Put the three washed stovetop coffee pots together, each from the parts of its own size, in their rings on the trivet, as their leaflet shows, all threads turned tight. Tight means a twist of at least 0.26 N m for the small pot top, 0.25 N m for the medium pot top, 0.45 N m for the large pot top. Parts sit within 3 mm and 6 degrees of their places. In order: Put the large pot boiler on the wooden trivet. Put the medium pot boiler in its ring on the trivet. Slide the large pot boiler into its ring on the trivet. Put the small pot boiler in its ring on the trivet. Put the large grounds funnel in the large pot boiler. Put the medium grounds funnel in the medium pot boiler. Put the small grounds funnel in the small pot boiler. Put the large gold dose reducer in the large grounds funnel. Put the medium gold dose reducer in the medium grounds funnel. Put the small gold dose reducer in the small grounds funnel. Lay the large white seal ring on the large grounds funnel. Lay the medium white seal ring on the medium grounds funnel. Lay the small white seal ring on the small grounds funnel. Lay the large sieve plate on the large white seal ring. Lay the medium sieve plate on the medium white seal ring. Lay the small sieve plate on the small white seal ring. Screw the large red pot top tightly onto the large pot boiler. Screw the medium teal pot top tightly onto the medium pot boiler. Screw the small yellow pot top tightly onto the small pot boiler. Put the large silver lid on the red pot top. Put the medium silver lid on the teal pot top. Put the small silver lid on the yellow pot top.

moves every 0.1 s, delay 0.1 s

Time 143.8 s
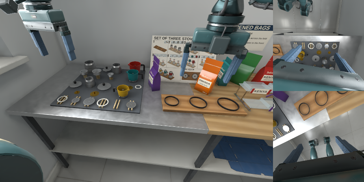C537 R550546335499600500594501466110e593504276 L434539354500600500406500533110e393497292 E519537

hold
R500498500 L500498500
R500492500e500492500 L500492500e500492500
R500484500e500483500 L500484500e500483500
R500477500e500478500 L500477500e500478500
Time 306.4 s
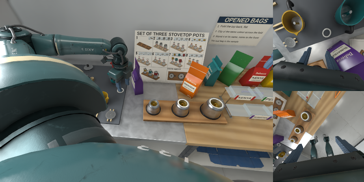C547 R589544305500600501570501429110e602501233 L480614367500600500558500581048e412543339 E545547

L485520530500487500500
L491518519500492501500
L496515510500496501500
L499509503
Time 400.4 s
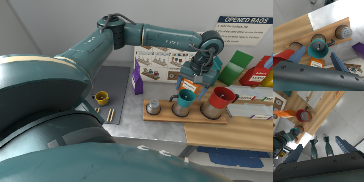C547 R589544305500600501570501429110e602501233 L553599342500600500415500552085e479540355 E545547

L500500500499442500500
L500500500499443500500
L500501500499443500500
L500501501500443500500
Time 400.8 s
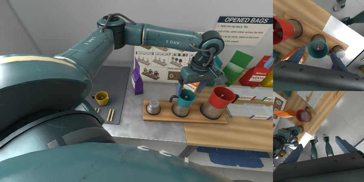C547 R589544305500600501570501429110e602501233 L553599342499600499404499471085e480540355 E545547

L500500500500442500500
L500500499499443500500e499497501
L500500500499443500500
L500500501500443500500
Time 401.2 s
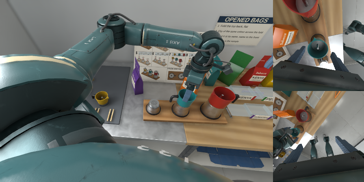C547 R589543305500600501570501429110e602501233 L553599342499600499459499409085e480540355 E545547

L500500500500443500500
L500500500499443500500
L500500500499443500500
L500500500500442500500
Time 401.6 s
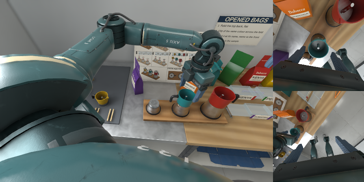C547 R589543305500600501570501429110e602501233 L553599343499600499541499409085e480540355 E545547

L500500500500443500500
L500500500500443500500
L500500500499443500500e500499500
L500500500499443500500
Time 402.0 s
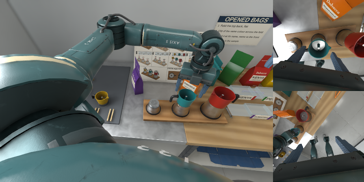C547 R589543305500600501570501429110e602501233 L553599343499600500596501471085e480540355 E545547

L500500500500443500500
L500500500500443500500
L500500499499445500500
L499502500499457500500e501498500
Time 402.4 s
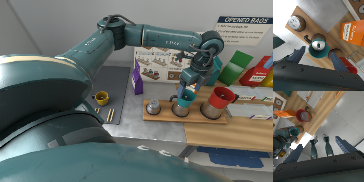C547 R589544305500600501570501429110e602501233 L553599342500600500580501560085e480541355 E545547

L499505500500470500500
L500510500500482500500
L500516500500490500500
L500518500500495500500
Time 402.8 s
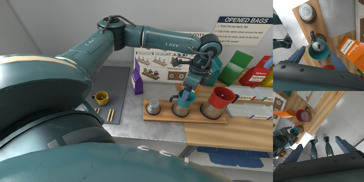C547 R589544305500600501570501429110e602501233 L553602342499600500558501581085e480541355 E545547

L500516500
L500511500
L500505500500501500460
L501501500500501500460
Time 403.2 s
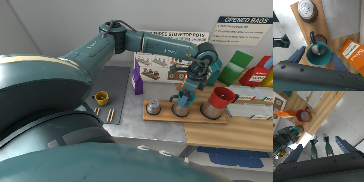C547 R589544305500600501570501429110e602501233 L553608342499600500556501583085e480544355 E545547

L500500500500500500460
L500500500500500500460
L499500500500500500490
L500500500500500500490
L500500500500500500490
hold
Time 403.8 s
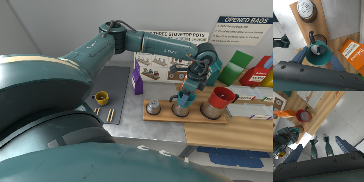C547 R589544305500600501570501429110e602501233 L553608342500600500556500583072e480544355 E545547

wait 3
L500502500500506500500
L500505500500516500500
L500507500500528500500
L499509499501539500500
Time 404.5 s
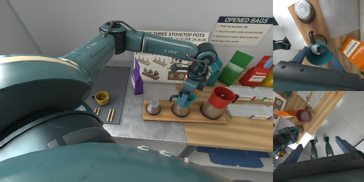C547 R589544305500600501570501429110e602501233 L553608343499600499565501576072e480544355 E545547

L499509499501546500500
L499509499501549500500
L499510499501548500500
L499509499501548500500
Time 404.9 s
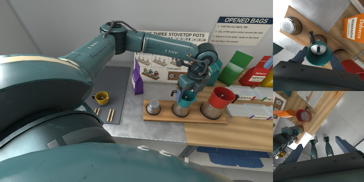C547 R589544305500600501570501429110e602501233 L553608343499600499597501524072e480544355 E545547

L499509499500549500500
L499509499500549500500
L499510499500548500500
L499509499500549500500
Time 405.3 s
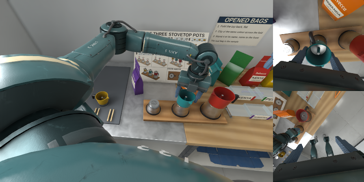C547 R589544305500600501570501429110e602501233 L554608343499600500589501455072e480544355 E545547

L499509499500549500500
L499510499500548500500
L499510499500548500500
L498509499501548500500
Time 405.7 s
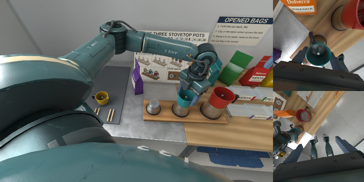C547 R589544305500600501570501429110e602501233 L554609343500600499538500408072e480544355 E545547

L498510499501544500500
L498510499501539501500
L498509499501534501500
L498509499500528501500
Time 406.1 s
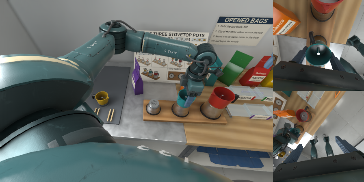C547 R589544305500600501570501429110e602501233 L554609343500600499478500403072e480544355 E545547

L498510500500522501500
L498510499501518501500
L498509499501513501500
L498509499501509500500
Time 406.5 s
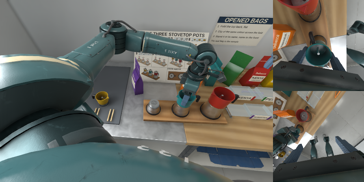C547 R589544305500600501570501429110e602501233 L554609343500600499446499416072e480544355 E545547

L498509499501506500500
hold
hold
L499501500500500501500
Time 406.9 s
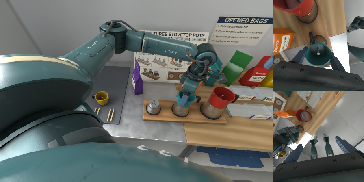C547 R589544305500600501570501429110e602501233 L554609343500600499442499418072e480544355 E545547

L499500500500500501512
hold
L499500500500500501500
hold
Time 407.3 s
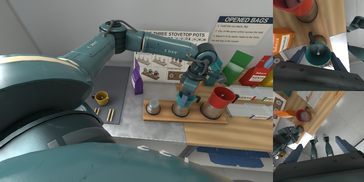C547 R589544305500600501570501429110e602501233 L553608342499600499442499418084e480544355 E545547

L500500500
L500498500
L500497500
L500497500
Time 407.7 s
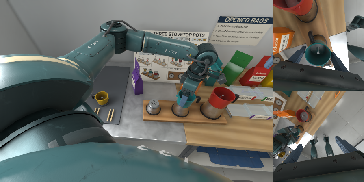C547 R589544305500600501570501429110e602501233 L553608343499600499443498418084e480544355 E545547

hold
L500500500
hold
hold
hold
L500501500
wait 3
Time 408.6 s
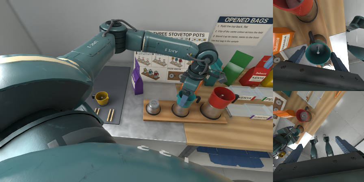C547 R589544305500600501570501429110e602501233 L553608342499600499443498418084e480544355 E545547

L500491500
L499479500500499500500
L494467503500493500500
L486462505500486500500
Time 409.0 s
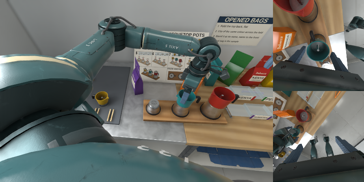C547 R589544305500600501570501429110e602501233 L553602343499600499444498417084e480542355 E545547

L476469509500475500500
L468482512500467500492
L464491513500463500500
L463495511499462501500
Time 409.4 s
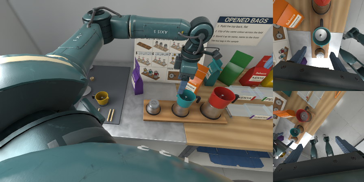C547 R589544305500600501570501429110e602501233 L540590348499600500487499401076e466536357 E545547

L463498510499462501500
L464501510500462500500e464497497
Re500500500 L463503510500462500500
L463503509500462500500
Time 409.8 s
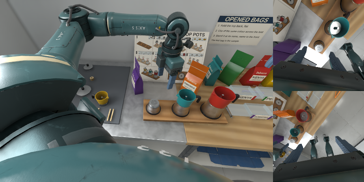C547 R589543305500600501570501429110e602501233 L524589352499600499543500410076e449535356 E545547

L463504508500462501500
L463507507499462501500
L463507507499462500500
L462507506500462500500
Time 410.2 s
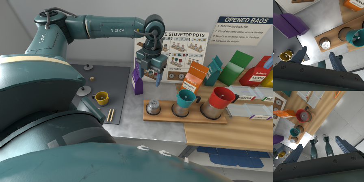C547 R589544305500600501570501429110e602501233 L508592355499600499585500447076e433537352 E545547

L462508504500462501500
L463509504500462501500
L463509504500463500500
L463509503500463500500
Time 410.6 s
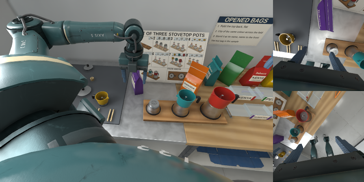C547 R589544305500600501570501429110e602501233 L494595356499600499600501494076e422538346 E545547

L462511502500462500500
L462512501500462500500
L462513500499462500500
L462513500499462501500
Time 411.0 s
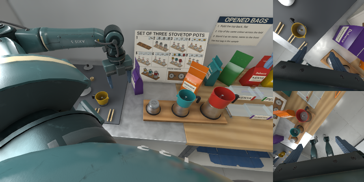C547 R589544305500600501570501429110e602501233 L477600357500600499588501548076e408539335 E545547

L461515499500463501500e476500472
L462516498500463500500e477500470
L465517498500466500500e481500473
L471517498500472500500e486499479
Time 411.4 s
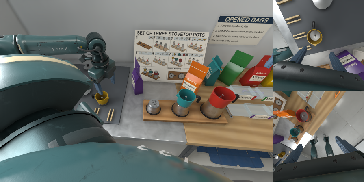C547 R589543305500600501570501429110e602501233 L461606356499600499549501587076e398539323 E545547

L480516498500481500500e492500486
L488514498500488500500
L494508499
hold
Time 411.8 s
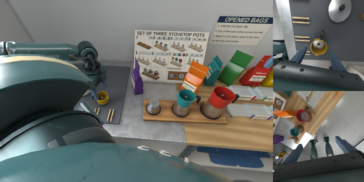C547 R589544305500600501570501429110e602501233 L453613355499600499525501597076e393539316 E545547

L500500500
hold
L501502500
L500509500
L499517500
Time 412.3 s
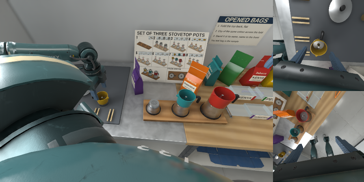C547 R589544305500600501570501429110e602501233 L453614355499600499525501597076e394539316 E545547

L499520500
L500519500
L500514500
L500510500
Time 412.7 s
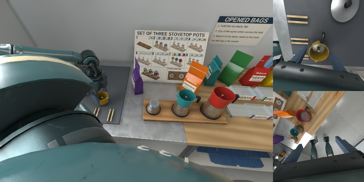C547 R589544305500600501570501429110e602501233 L453622355499600499525501597076e395538319 E545547

L500505500
L500502500
hold
L500500500500500500460
L500500500500500500460
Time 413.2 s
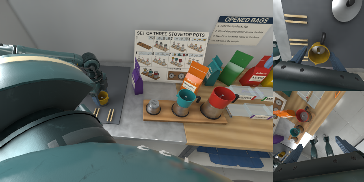C547 R589544305500600501570501429110e602501233 L453624355499600499525501597076e395538319 E545547

L500500500500500500460
L500500500500500500460
L500500500500500500490
L500500500500500500490
L500500500500500500490
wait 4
L501491500
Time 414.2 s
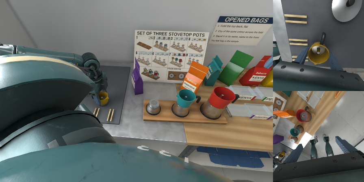C547 R589544305500600501570501429110e602501233 L453623355499600499525501597063e395538319 E545547

L504482499500503500500
L514477497500514500500
L525476496500526500500
L533478495500533500500
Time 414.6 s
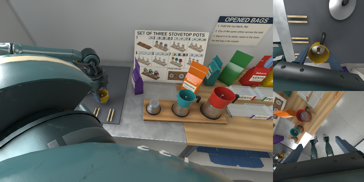C547 R589544305500600501570501429110e602501233 L456617355499600499533501594063e395538319 E545547

L535482494500535500500
L535485493500535500500
L535487494501536500500
L536488494500536500500
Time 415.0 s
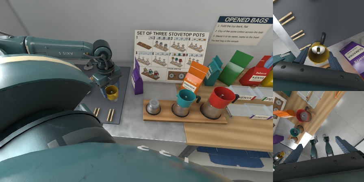C547 R589544305500600501570501429110e602501233 L470609353499600499575501566063e401539328 E545547

L535489494500535500500
L535490494500535500500
L535492494500536500500
Re500499500 L535493494500536500500e531498523
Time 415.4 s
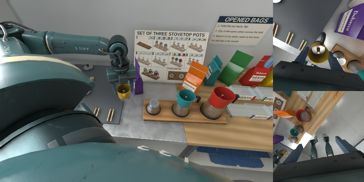C547 R589544305500600501570501429110e602501233 L487604350499600499599501512063e415540342 E545547

L535493494500535499500e532495521
L536493494501535499500
L535496493501535500500
L534498494500535500500
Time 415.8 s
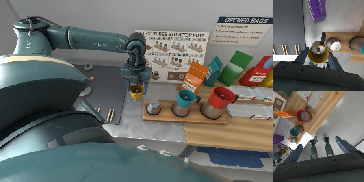C547 R589544305500600501570501429110e602501233 L500602348499600499594500466063e426540348 E545547

L534500494500535500500
L530503495500531499500
L525506496500525499500
L516509497500516499500
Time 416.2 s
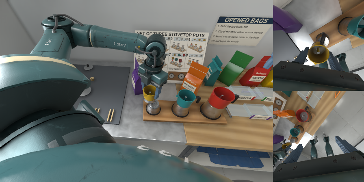C547 R589544305500600501570501429110e602501233 L514603345499600499566500425063e441540354 E545547

L508511498501508500500e510499503
L503507500501503500500e503498501
L501501500500501500500
hold
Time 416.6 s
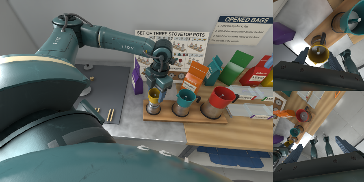C547 R589543305500600500570501429110e602501233 L519606344499600500553500415063e446540356 E545547

hold
L500500500
L500502501
L500504501
L500505500
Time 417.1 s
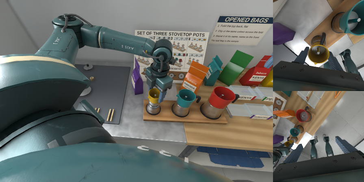C547 R589543305500600501570501429110e602501233 L519606344499600499553500415063e446540356 E545547

L500506500
L499506500
L499506500
L500505500
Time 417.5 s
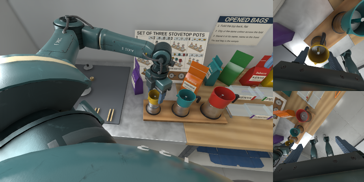C547 R589543305500600501570501429110e602501233 L519609344499600499553500415063e446541356 E545547

L500506500
L500500500500500500500
hold
hold
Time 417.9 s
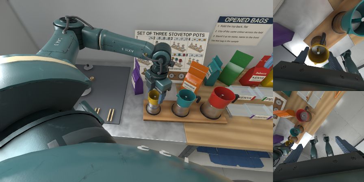C547 R589544305500600501570501429110e602501233 L519609344500600499553499415063e446541356 E545547

hold
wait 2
L500499500
L500498500501500500500
L500497500
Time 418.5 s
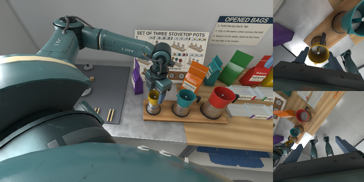C547 R589543305500600501570501429110e602501233 L519609344500600499553500415063e446541356 E545547

hold
hold
L500501500
L500503500
L500504500
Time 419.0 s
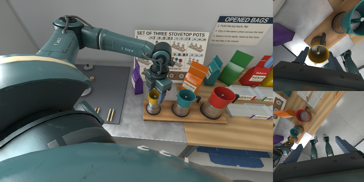C547 R589543305500600501570501429110e602501233 L519608344500600500553500415063e446541356 E545547

L500504500
L499506500
L500504500
hold
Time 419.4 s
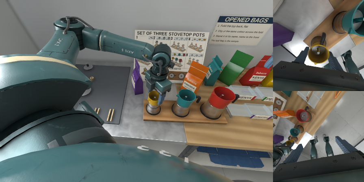C547 R589544305500600501570501429110e602501233 L519610344500600500553500415063e446542356 E545547

hold
hold
L500501500501507500500
L500502500501517500500
L500502500501529500500
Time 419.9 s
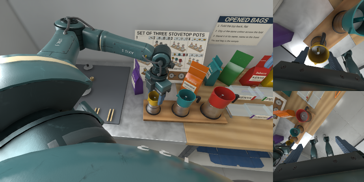C547 R589543305500600501570501429110e602501233 L519610344500600500550500413063e446542356 E545547

L499502501501539500500
L499502501501545500500
L499503501501547500500
L500502501502547500500
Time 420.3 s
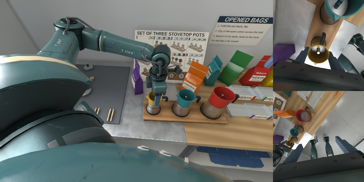C547 R589543305500600501570501429110e602501233 L519610344500600500499500400063e446542356 E545547

L500502501502547500500
L500502501502547500500
L500503501502547500500
L500502501502547500500
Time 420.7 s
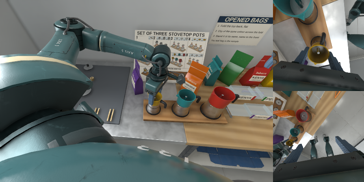C547 R589543305500600501570501429110e602501233 L519611344500600500429500429063e446542356 E545547

L500502501502547500500
L500503501501547500500
L501502501501547500500
L501502501501547500500
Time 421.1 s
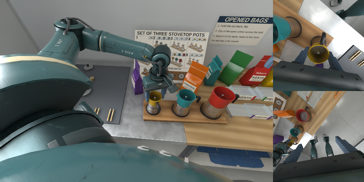C547 R589543305500600501570501429110e602501233 L519611344499600500402499482063e446542356 E545547

L500502501501547500500
L500502501501547499500
L500503501501547499500
L500502500501547500500
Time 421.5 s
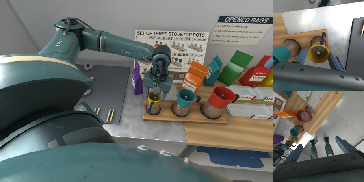C547 R589543305500600501570501429110e602501233 L519611345500600500417500555063e446543356 E545547

L500502500501547500500
L500503500501545500500
L500503501501538500500
L500502501501529501500
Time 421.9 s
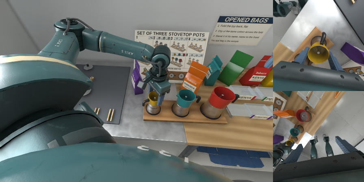C547 R589543305500600501570501429110e602501233 L519611344500600500462500592063e446543356 E545547

L500502501500515501500
L499502501501505500500
L499502501501501500500
hold
